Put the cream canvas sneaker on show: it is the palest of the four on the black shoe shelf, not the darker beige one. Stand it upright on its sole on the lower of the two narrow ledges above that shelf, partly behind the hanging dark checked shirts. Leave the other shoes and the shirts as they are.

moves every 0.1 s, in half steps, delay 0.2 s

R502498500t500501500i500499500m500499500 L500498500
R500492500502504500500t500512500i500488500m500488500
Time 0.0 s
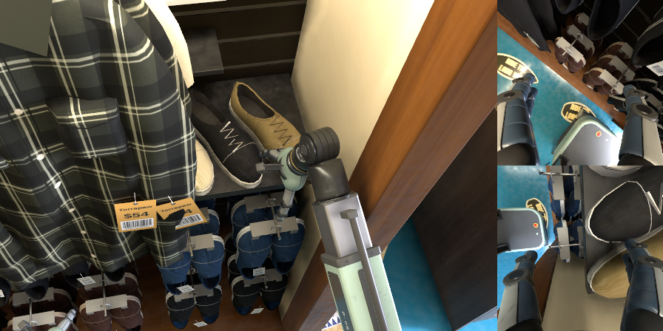C561 R529778394476596516483480596126t500425646i512574647m488574647e551731364 L393873330477589539568486572126t500575645i512426647m488426647e428808297

R498480500505512503500
R489458502510526509500t500510499i500490499m500490499
R478434505519544517500t500507499i500490499m500490499
R460418511525558526500t500506500i500490500m500490500
R443410518528566537500t500506500i500495500m500495500
R426416526529568546500t500506500i500496500m500496500
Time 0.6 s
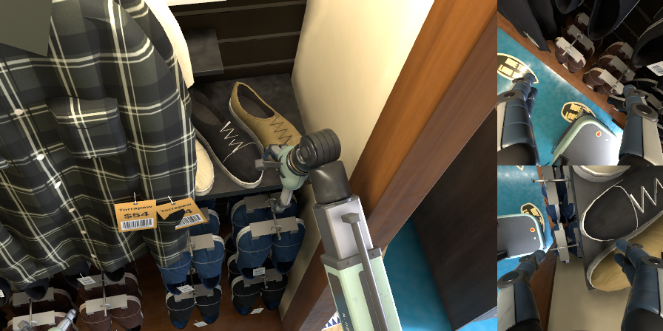C561 R528772394475594523495475597103t500439645i512559647m488559647e551727360 L393872330477589539568486572126t500575645i512426647m488426647e428808297

R412426535529566554500t500500501i500496500m500496500
R402440543527564560500t500511501i500486500m500486500
R397454546528558566500t500503500i500499500m500499500
R395468548525552571500t500509499i500495500m500495500
R395482548523544577500t500497499i500506500m500506500
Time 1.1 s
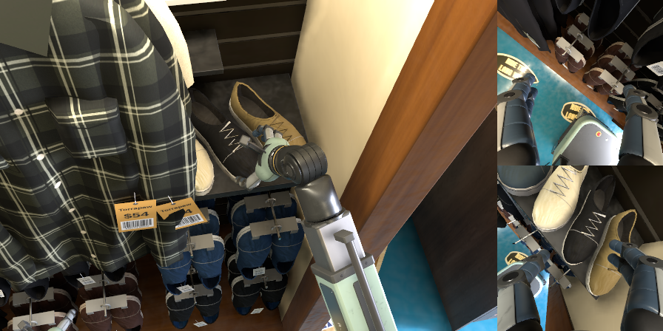C561 R513756401466578553546465581085t500446646i512548647m488548647e543723350 L393872330477589539568486572126t500575645i512426647m488426647e428808297

R404494544519536576500
R420502535515526569500
R441506523512516554500
R463508516508510539500
R479506510505506524500
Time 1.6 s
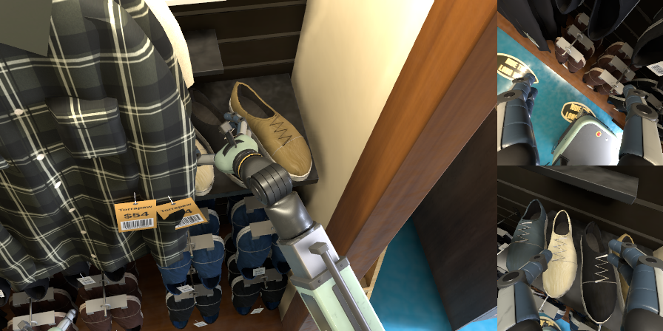C561 R492752410455549575581487558085t500448646i512550647m488550647e533733347 L393872330477589539568486572126t500575645i512426647m488426647e428808297

hold
hold
R500500502502500502500
R502500500
hold
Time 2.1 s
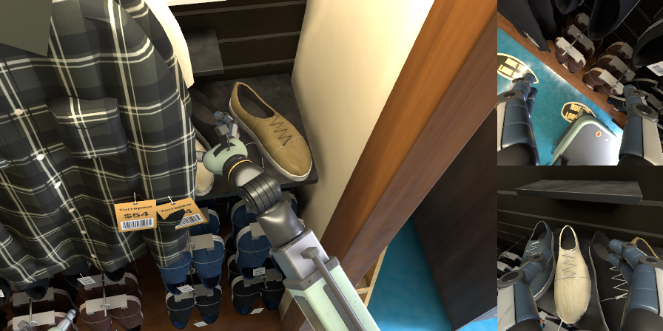C561 R487753412451538578585500553086t500448646i512551647m488551647e531740346 L393872330477589539568486572126t500575645i512426647m488426647e428808297

hold
hold
hold
R502498502
R503498503
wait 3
R500502502
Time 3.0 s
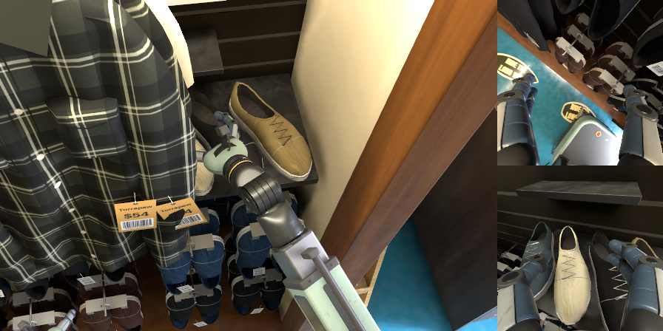C561 R487753412451537578585500553086t500448646i512551647m488551647e531740346 L393872330477589539568486572126t500575645i512426647m488426647e428808297

R488514506
R475528511
R459546517
R450558521
R448562521
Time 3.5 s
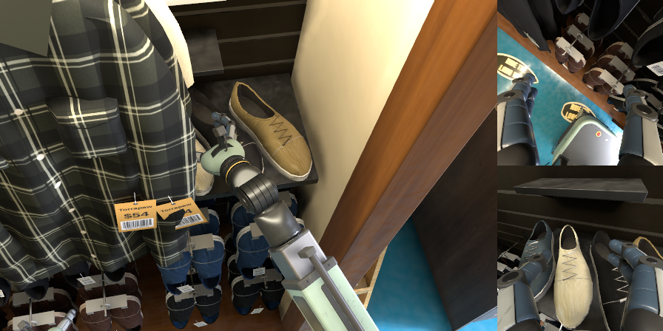C561 R484756414451537578585500553086t500448646i512551647m488551647e529743347 L393872330477589539568486572126t500575645i512426647m488426647e428808297

R454562520
R463556516
R472554514
R481554512
R487552511t500508500i500495500m500495500
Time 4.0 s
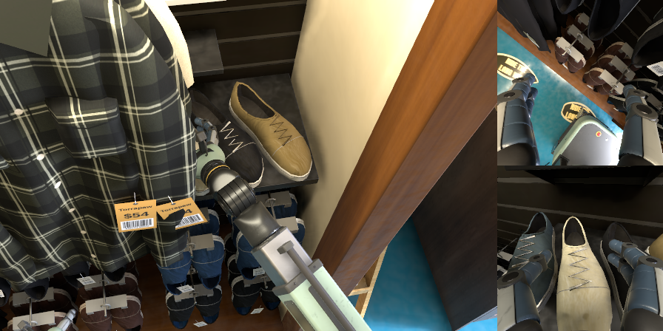C561 R475769417451537578585500553086t500448646i512551647m488551647e521752351 L393872330477589539568486572126t500575645i512426647m488426647e428808297

R491548510
R496538509t500506500i500495500m500495500
R499524506t500501500i500495500m500495500
Ri500495500m500499500
Rt500501500i500495500m500501500
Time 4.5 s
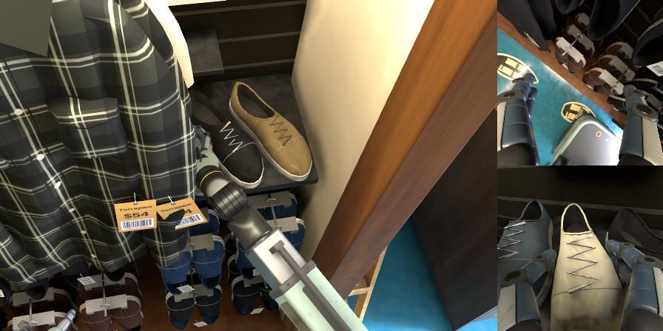C561 R473777419451537579585500553075t500455646i512545647m488547647e519759353 L393872330477589539568486572126t500575645i512426647m488426647e428808297

Rt500502500i500495500m500501500
Rt500504500i500495500
Rt500504500i500495500
Rt500505500i500499500
Rt500505500
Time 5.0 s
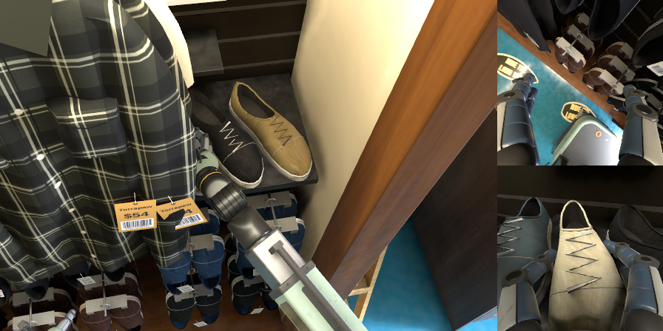C561 R473778419451537578585500553069t500458646i512539647m488549647e519760353 L393872330477589539568486572126t500575645i512426647m488426647e428808297

Rt500505500
Ri500495499m500496500
Rt500508499i500491499m500491500
Rt500512498i500487499m500488500
hold
Rt500514497i500487498m500488499
R502490498500498500500
R507474497500494500500
R515452495500488500500t500513498 L502498500
R524428493500482500500
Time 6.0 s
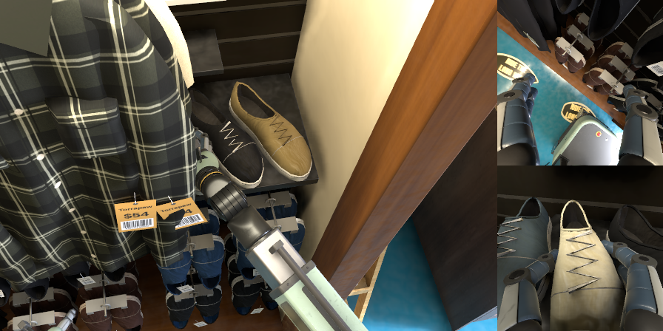C561 R473778419450538578584500554061t500463645i512536646m488545646e519759353 L393872330477589539568486572126t500575645i512426647m488426647e428808297

R539410482500474500500
R555400467500468500500
R566392456500462502500t500514498i500488499m500490500
R567386450500458502500
R552376461502456502500
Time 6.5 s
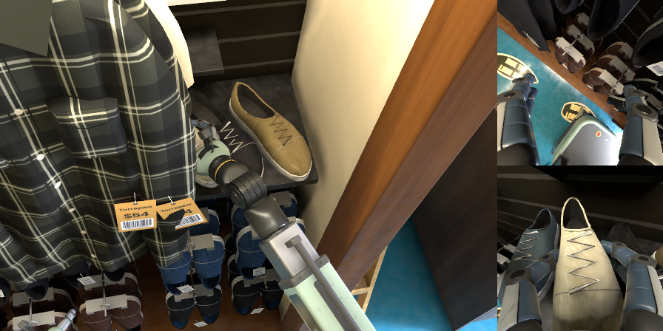C561 R479763416439538570575500566057t500464645i512534646m488543646e532746354 L393873331477589539568486572126t500575645i512426647m488426647e428808297

R527366482502456500500
R504364501502458500500
R488368516500462500500
R483384519500468500500
R483402519500474502500
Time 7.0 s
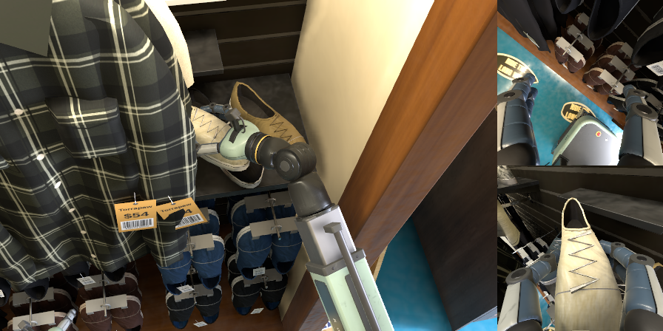C561 R486739410422538550554500584054t500466645i512533647m488541647e543725362 L393872330477589539568486572126t500575645i512426647m488426647e428808297

R489428514500482502500t500514497i500487498m500490499
R494456507
hold
hold
hold
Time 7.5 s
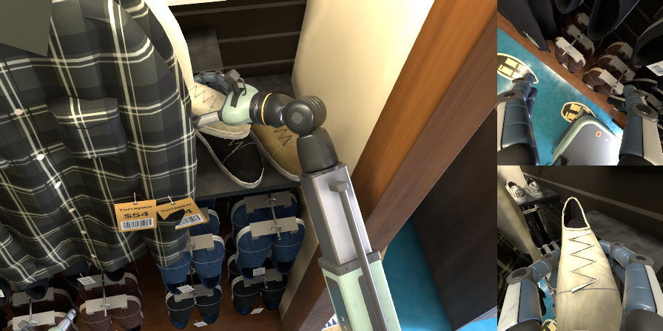C561 R483723413415538538541500591052t500467645i512532647m488540647e543714370 L393873331477589539568486572126t500575645i512426647m488426647e428808297

hold
R488498518
R473500539
R455502563502498502500
R441502579
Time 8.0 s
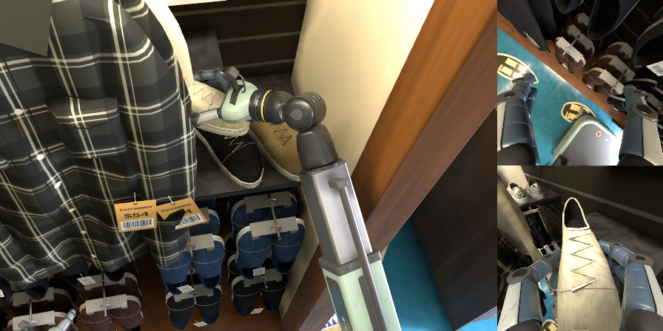C561 R482723414415537537540500591051t500467645i512531647m488539647e543713371 L393872330477589539568486572126t500575645i512426647m488426647e428808297

R432502591
R429502597502498502500
R434502592
R443502579502498502500
R455502563502500502500
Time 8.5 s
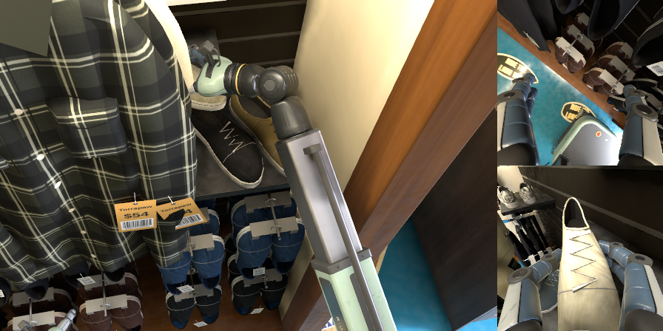C561 R468724432414536536539500592050t500468645i512531647m488538647e530713390 L393873331477589539568486572126t500575645i512426647m488426647e428808297

R464504549502500502500
R475508537
R480512532502500502500t500514497i500487498m500491499
R486518526
R491522521t500511498i500491498m500493499
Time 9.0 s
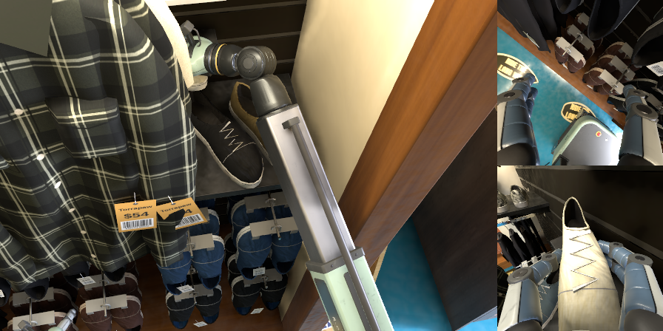C561 R460725442413535536538500592049t500468645i512531647m488538647e524714399 L393873331477589539568486572126t500575645i512426647m488426647e428808297

R495516513t500503499i500497499m500498499
R500510508t500499500i500501500m500502500
R502504502t500497500i500503500m500504500
Rt500495500i500505500m500506500
Rt500481499i500520499m500516500
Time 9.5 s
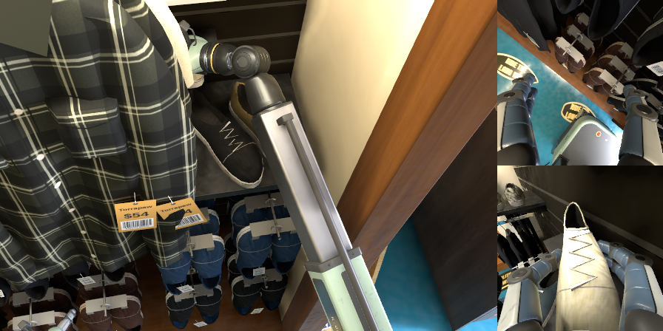C561 R458729445413534536538500592053t500466646i512532647m488539647e522718403 L393872330477589539568486572126t500575645i512426647m488426647e428808297

Rt500471499i500529499m500526500
Rt500474500i500526500
Rm500510499
hold
hold
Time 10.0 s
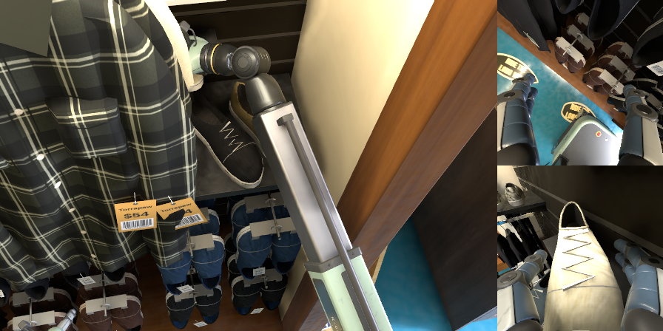C561 R458729445413534536538500592108t500437645i512561647m488565647e522718403 L393873330477589539568486572126t500575645i512426647m488426647e428808297

Rt500501500
Rt500501500
R511500498500504500500
R528502492498510498500
R553504483498518498500
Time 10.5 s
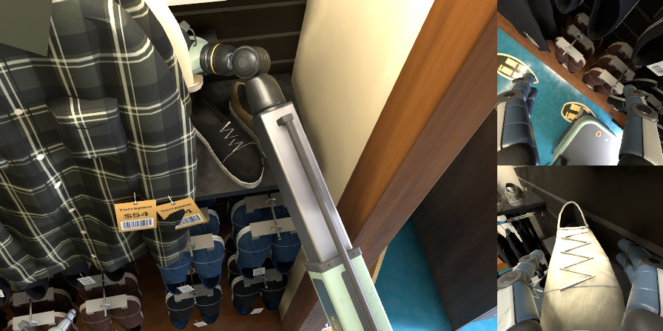C561 R459729445413534536539500592112t500435645i512564647m488564646e522718402 L393873330477589539568486572126t500575645i512426647m488426647e428808297

R575506476497524495500
R587508477497530495500
R591508486497532495500
R585508503497534495500
R576508526497534495500
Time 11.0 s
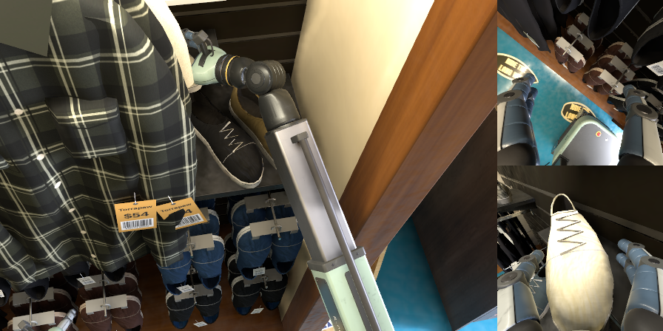C561 R472731442421537549553500585112t500435646i512564647m488564646e530719391 L393872330477589539568486572126t500575645i512426647m488426647e428808297

R566506544497534495500t500501500
R554504551499534496500
R544502551498530498500t500504501
R533500544498526498500t500506502
R521500534498520498500t500507502
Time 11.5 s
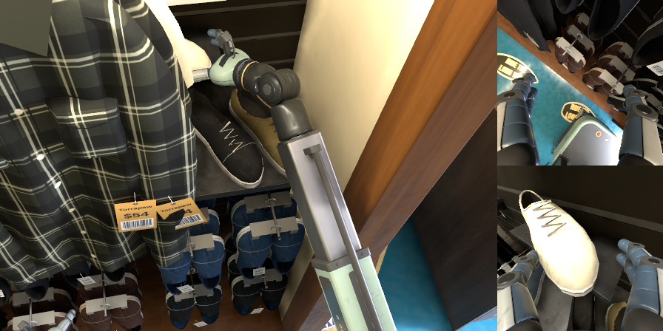C561 R485732449435540565571500571117t500430644i512564647m488564646e534719389 L393872330477589539568486572126t500575645i512426647m488426647e428808297

Rt500509502
R506500512t500509502
Rt500508502
hold
hold
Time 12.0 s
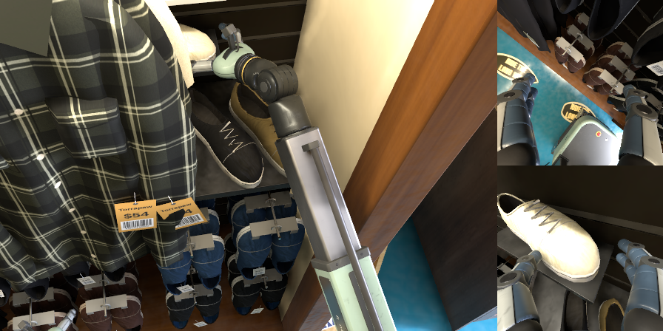C561 R487732453441541570576500565113t500434645i512564647m488564646e533718390 L393872330477589539568486572126t500575645i512426647m488426647e428808297

R515496479498506498500
R528492451497514495500
R542486417492520492500
R547484394486522489500t500499500
R548482380480522487500t500496499
R547486375476520486500t500496499
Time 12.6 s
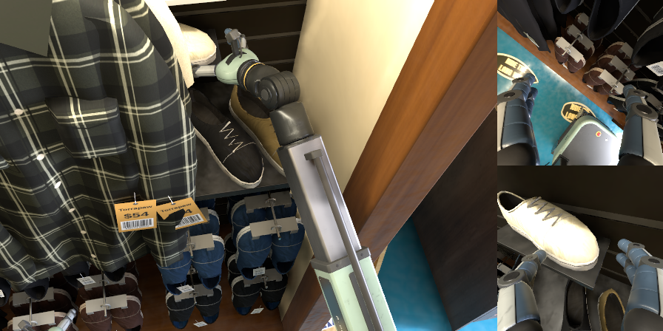C561 R492731445447544573581500559107t500440647i512564647m488564646e534715379 L393873331477589539568486572126t500575645i512426647m488426647e428808297

R544488381476518486500t500497499
R539490392476516486500
R533492411480512487500
R524494430484510490500
R516496457489506493500
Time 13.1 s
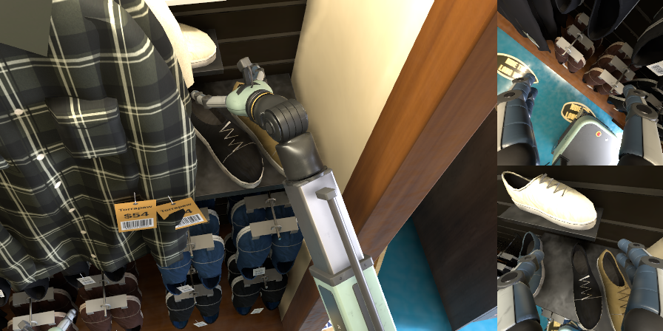C561 R500729424460557572587500549112t500435646i512564647m488564646e535709362 L393872330477589539568486572126t500575645i512426647m488426647e428808297

hold
R504498493
hold
R500498500498500500500
hold
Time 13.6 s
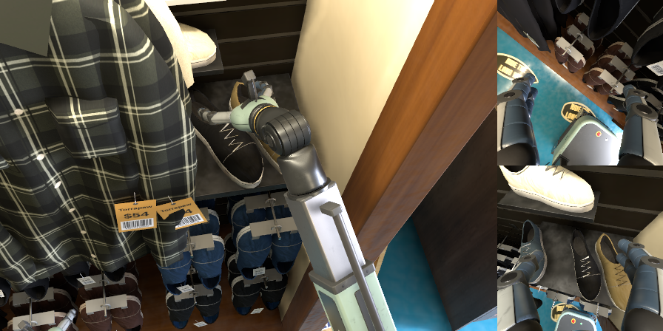C561 R504728414466564569589499545112t500435645i512564647m488564646e535705356 L393872330477589539568486572126t500575645i512426647m488426647e428808297

hold
hold
hold
hold
hold
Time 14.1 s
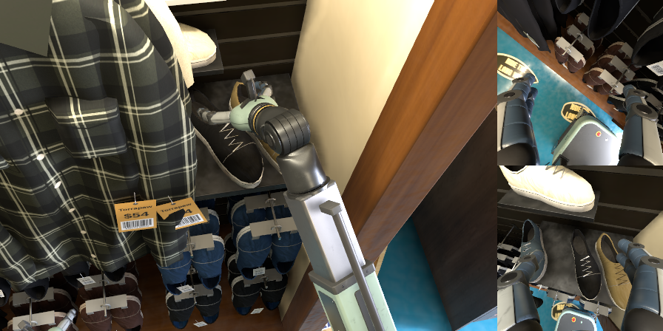C561 R504728414466564569589499545112t500435645i512564647m488564646e535705356 L393872330477589539568486572126t500575645i512426647m488426647e428808297

hold
hold
hold
hold
hold
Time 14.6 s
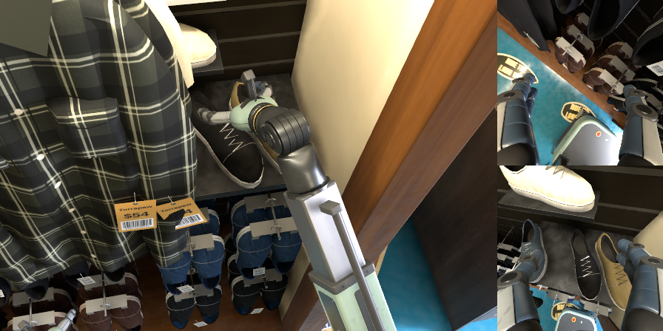C561 R504728414466564569589499545112t500435645i512564647m488564646e535705356 L393872330477589539568486572126t500575645i512426647m488426647e428808297

done
